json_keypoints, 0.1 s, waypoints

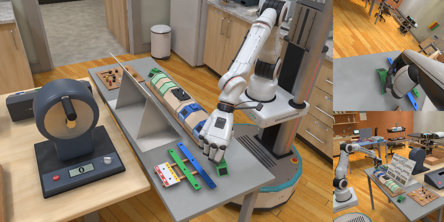R 598 396 37, -1 0 -100, 77 64 -1, 0, tips 25 55 154, 26 77 156, 9 62 98, -14 57 88, -30 57 79. Base. Camera 1107 1013 825, -34 -73 -59, -91 41 2
{"arm": {"points": [599.0, 395.8, 157.2, 590.2, 389.7, 37.3, 605.6, 402.5, 37.2], "thumb": [24.7, 55.0, 153.5], "index": [26.3, 77.3, 155.7], "middle": [9.4, 62.1, 98.2], "ring": [-13.8, 57.3, 87.8], "little": [-29.8, 56.8, 79.0]}, "base": [0.0, 0.0, 0.000]}

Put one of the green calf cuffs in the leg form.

{"arm": {"points": [599.0, 395.5, 169.7, 590.2, 389.4, 49.7, 605.6, 402.1, 49.6], "thumb": [25.4, 60.2, 151.2], "index": [27.0, 72.4, 153.4], "middle": [9.4, 62.0, 92.9], "ring": [-14.2, 58.4, 82.5], "little": [-29.7, 58.1, 74.9]}, "base": [0.2, -0.8, 0.000]}
